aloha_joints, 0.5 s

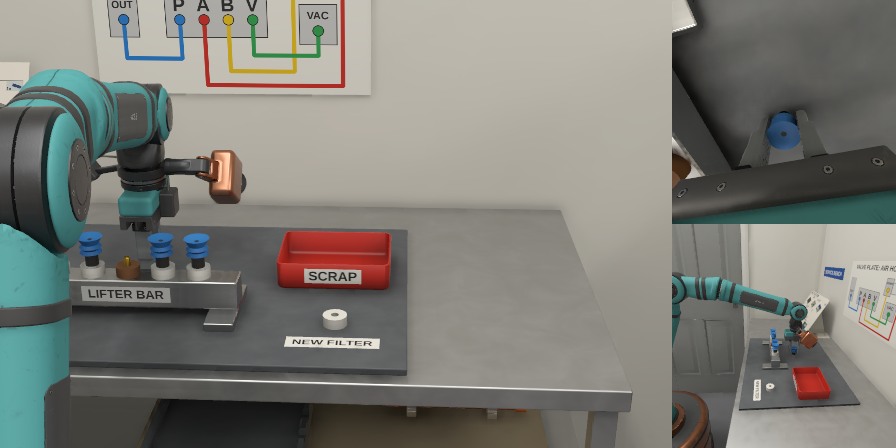R joints -26 15 90 0 75 95, 730 319 29, 0 0 -100, 94 35 0, 31. Camera -323 -476 616, 84 39 -38, 42 -91 -1
[-0.445, 0.260, 1.569, -0.002, 1.311, 1.655, 0.28]

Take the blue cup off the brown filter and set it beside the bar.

[-0.447, 0.260, 1.569, -0.004, 1.313, 1.656, 0.50]
